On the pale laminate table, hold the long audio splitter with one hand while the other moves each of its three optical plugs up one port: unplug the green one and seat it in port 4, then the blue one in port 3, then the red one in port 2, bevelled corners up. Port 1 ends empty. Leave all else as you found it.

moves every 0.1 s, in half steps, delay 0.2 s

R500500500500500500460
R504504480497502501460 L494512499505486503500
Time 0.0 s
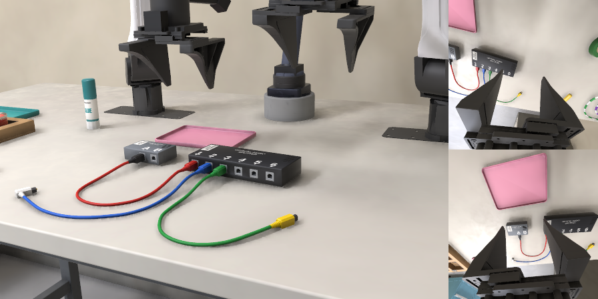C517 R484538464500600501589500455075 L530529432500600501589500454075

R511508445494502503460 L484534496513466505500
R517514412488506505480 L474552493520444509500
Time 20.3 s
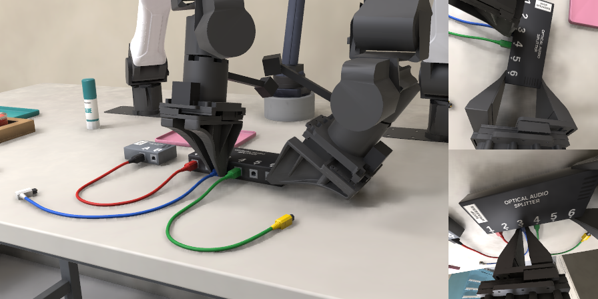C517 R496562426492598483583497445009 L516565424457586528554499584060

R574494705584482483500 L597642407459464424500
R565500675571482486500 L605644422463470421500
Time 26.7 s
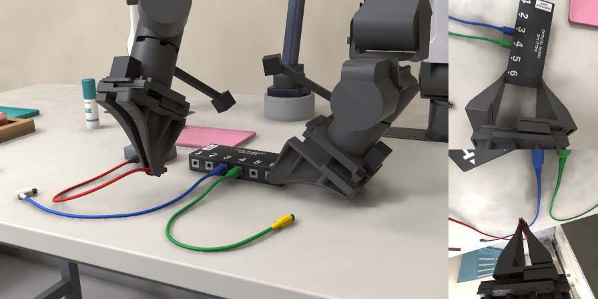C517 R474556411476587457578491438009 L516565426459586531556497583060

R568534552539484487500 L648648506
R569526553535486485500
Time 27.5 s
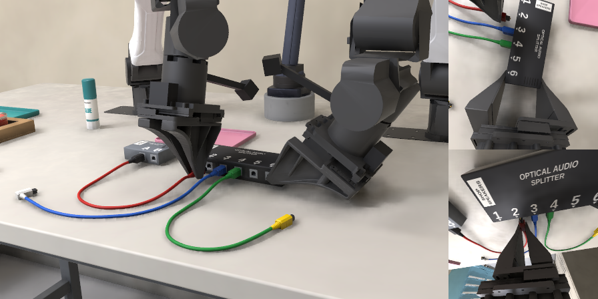C517 R488562423489597480584498445009 L516565425458586530555497583060

R508488502496500498500
hold
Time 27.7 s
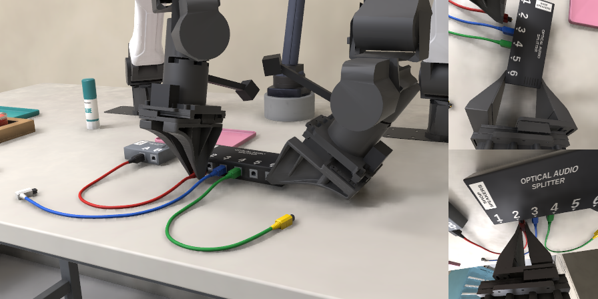C517 R488562423489598481584499445009 L516565425458586530555497583060

R508488502
hold
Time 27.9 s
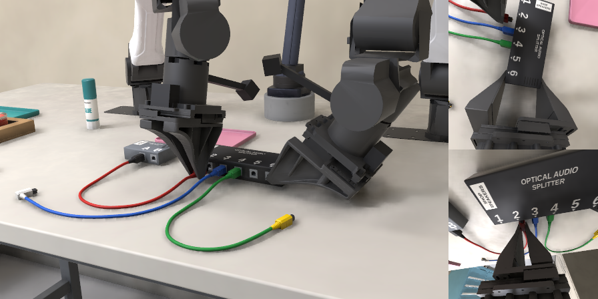C517 R488562424489597481584499445009 L516565425458586530555497583060

hold
hold
hold
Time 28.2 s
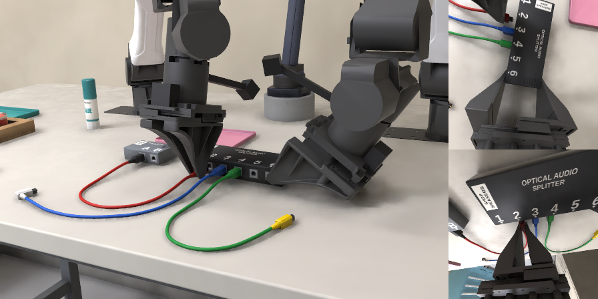C517 R488562424489597481584499445009 L516565425458586530555497583060

hold
R504488500496502498500
R502488501
R504488505496502500500
R510490507
R508490506
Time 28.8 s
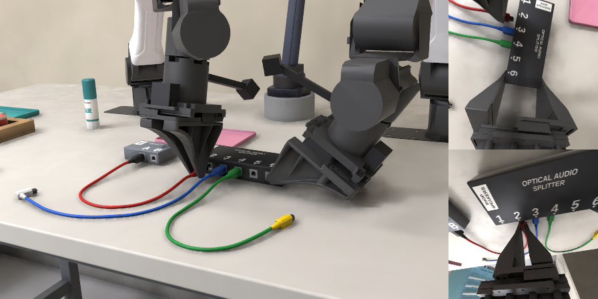C517 R488562424489597481583499445009 L516565425458586530555497583060

hold
R506490501
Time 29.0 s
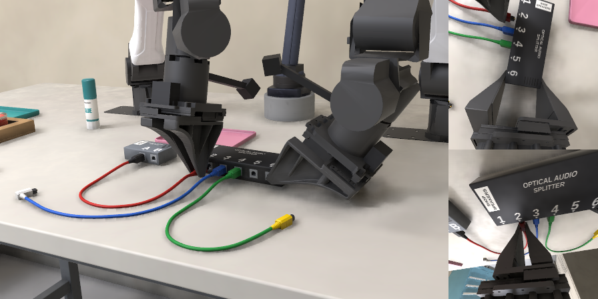C517 R488562425489597480583499444009 L516565425458586530555497583060

hold
hold
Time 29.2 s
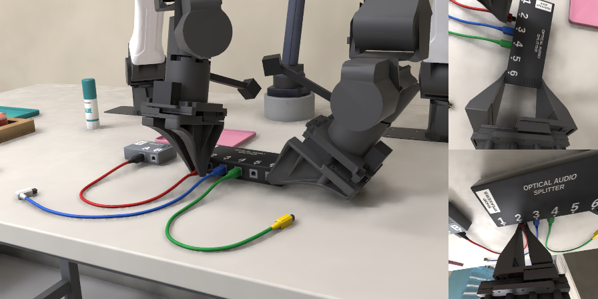C517 R488562425488597480583499444009 L516565425458586530555497583060

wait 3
R516492525506496497500 L643646495478500409500
R528496549517494493500 L636646482475494412500
R539498575527492492500 L630648469474488413500
R549498599536490487500 L621648456471482414500
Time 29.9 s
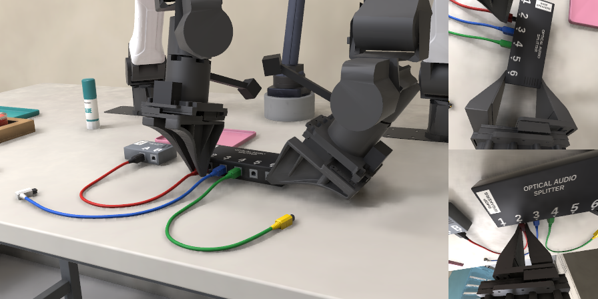C517 R489562426489597481583499445009 L516565425458586529555498584060

R560498625547488484500 L614646438467476417500
R570498653558486481500 L609644427465468418500
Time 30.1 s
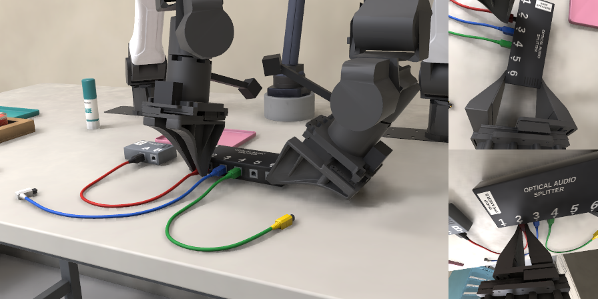C517 R489562426489598482583499445009 L516565424458586529554498584060

R581496679569484478500 L604644410463462421500
R588492705581482475500 L597642395459454424500
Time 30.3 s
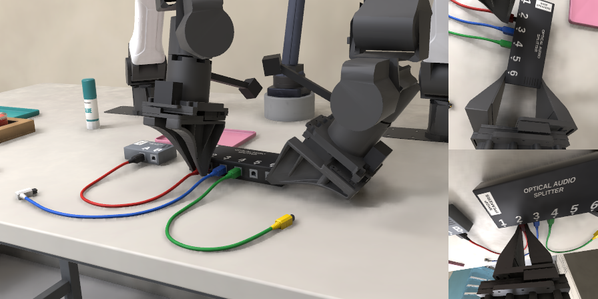C517 R489562427489598482583499444009 L516565424457586529554499584060

R596486732591480474500 L591638381455448426500
R601480749598482473500 L586636369454442428500
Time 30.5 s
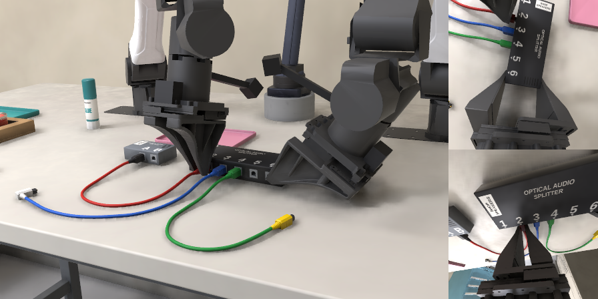C517 R490562428490598483583499444009 L516565424457586528554499584060

R600480755601482472500 L583634365453442430500
R597482751 L586634369
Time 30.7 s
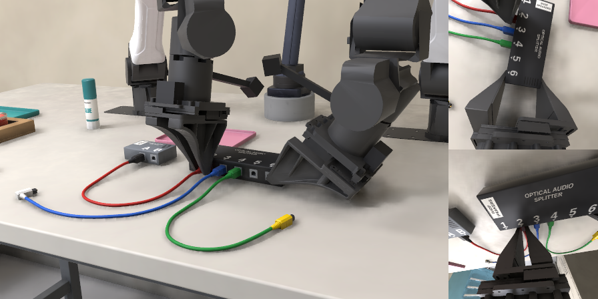C517 R491562429491598483583498445009 L516565424457586528553499585060

R587490728592482476500 L592638383457450427500
R575498699581482480500 L597644402459458424500
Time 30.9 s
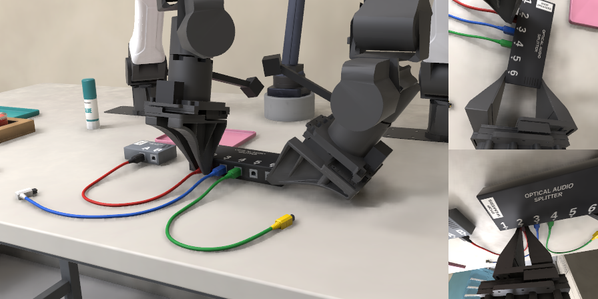C517 R491562429491598483583498445009 L516565424457586528553499585060

R565502671570484483500 L605646418463466421500
R555506643558486485500 L612648435466472419500
R546506613546488490500 L621650451470480416500
R535508584533490493500 L630650469474488413500
R524506553522492496500 L637650485477494411500
R510504524511496501500 L647652501481502408500
R497498496498498504500 L655652515484508407500
R491494475490502506500 L660648524486514407500
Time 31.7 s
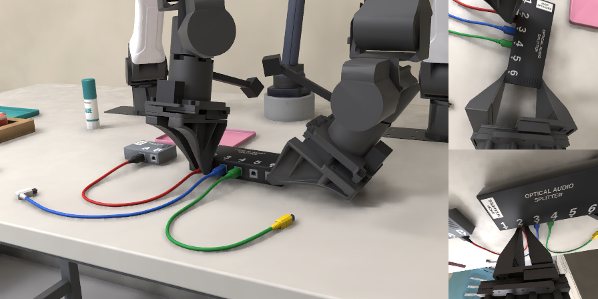C517 R490562428490598481583498444009 L516565424458586529554498584060

R494496486494500503500 L655650519484512406500
R501498498500498500500 L651648510481510408500
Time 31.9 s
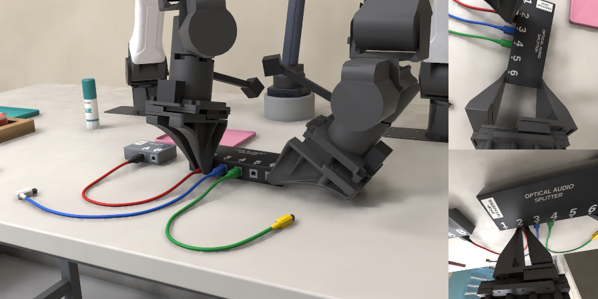C517 R489562427488597480583498444009 L517565425458586530554497584060

R502500501502498501500 L650648507
hold
L649648509481508408500
L650648507
hold
L645644509482508411500
L625622508484506424500
L601600502487504439500
L573576503489502456500
L549550501493500471500
L522526501496500486500
R502500501502498501511 L502506501500498500515
L497502501501498503500
L500504500500498500500
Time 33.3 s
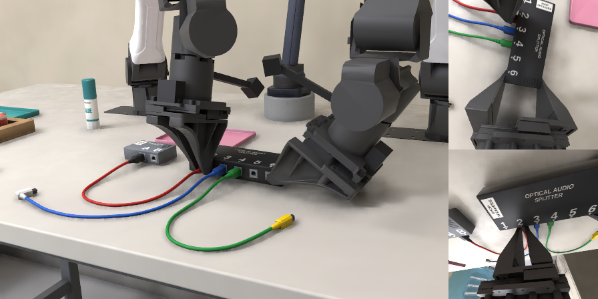C517 R489562427488597480583498444009 L515564424456585529554499584060

L504506500
R503494499 L506500501
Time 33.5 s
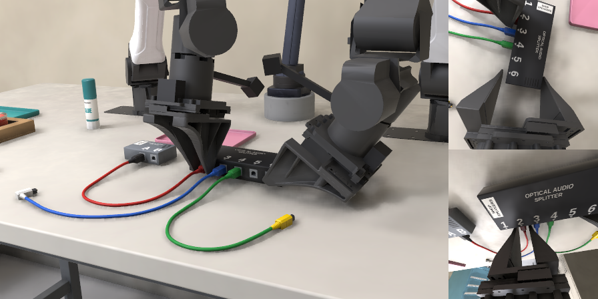C517 R489562427488597480583499444020 L515563424454584529554500584075

R502460501500498500500 L507472504498500495500
R496422503497500501500 L512440504498502495500
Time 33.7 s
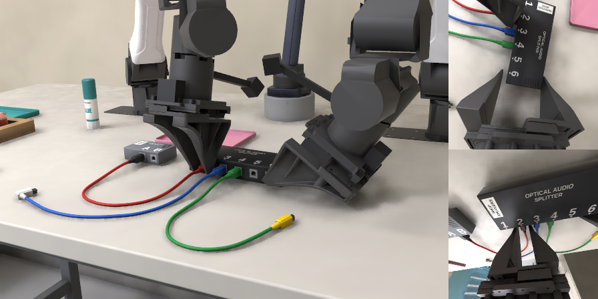C517 R489562427488597480583499444020 L515563424454584529554500584075

R469400504496500500500 L515408492
R442390503496498498500 L514392482494502499500
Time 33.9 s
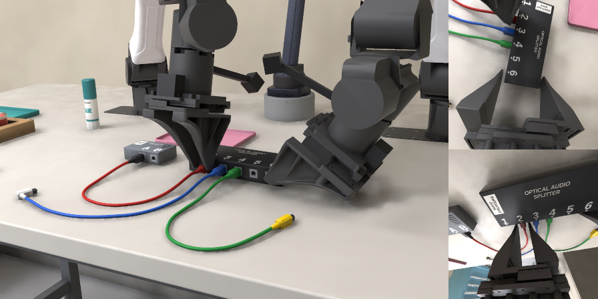C517 R489559427488597481583499444020 L516562425456585530554498584075

R426396499 L516400479
R428412495 L518418483496500500500
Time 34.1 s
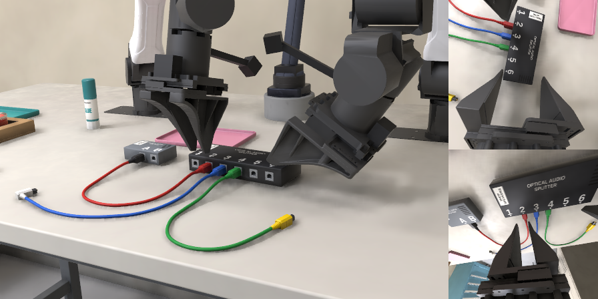C517 R487552428488597481583500444020 L517554425457585531554497584075

R450438496 L515448490
hold
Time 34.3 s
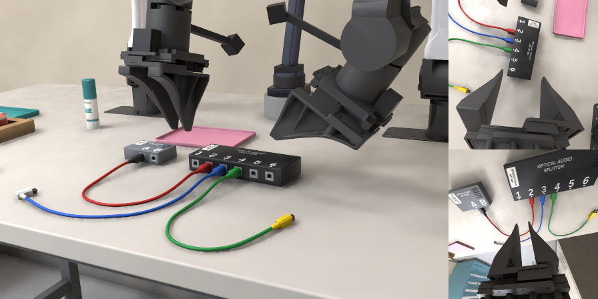C517 R480544428488597481583499444020 L518546423457585529554498584075

hold
hold
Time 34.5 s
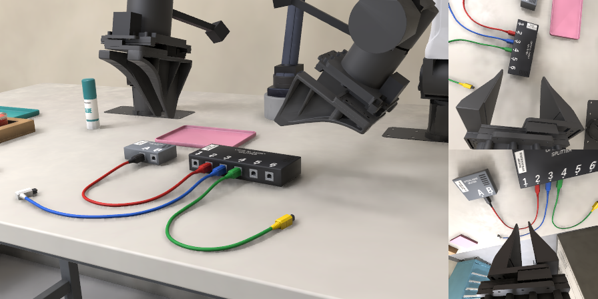C517 R476541427488597481583499444020 L519543423457585530554498584075

hold
L501488494
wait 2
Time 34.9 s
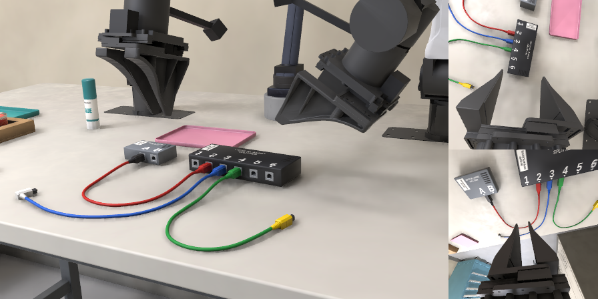C517 R476540427488597481583499444020 L519543423458585530554497584075

hold
hold
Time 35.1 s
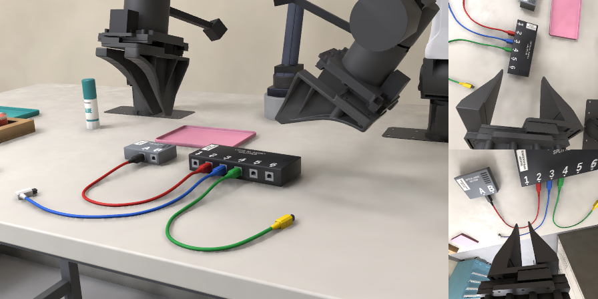C517 R476540427488597481583499444020 L519542423458585530554497584075

hold
hold
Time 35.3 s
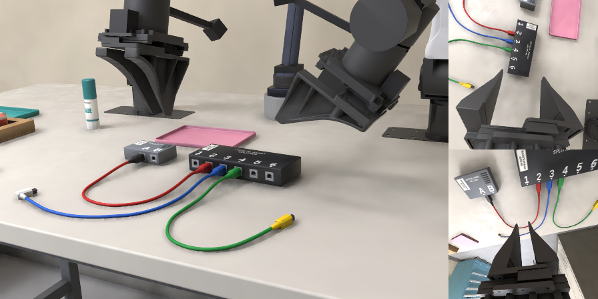C517 R476540427488597481583499444020 L519542423458585530554497584075

hold
hold
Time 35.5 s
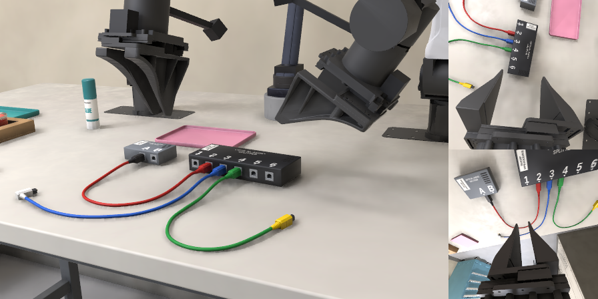C517 R476540427488597481583499444020 L519542423458585530554497584075

hold
hold
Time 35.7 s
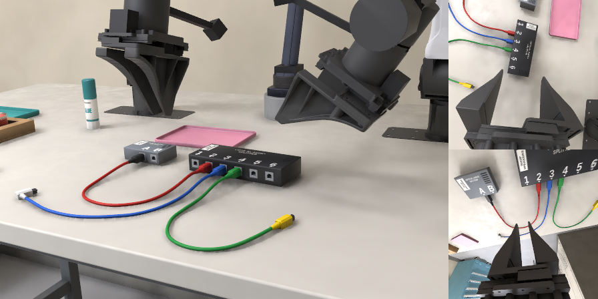C517 R476540427488597481583499444020 L519542423458585530554497584075

done
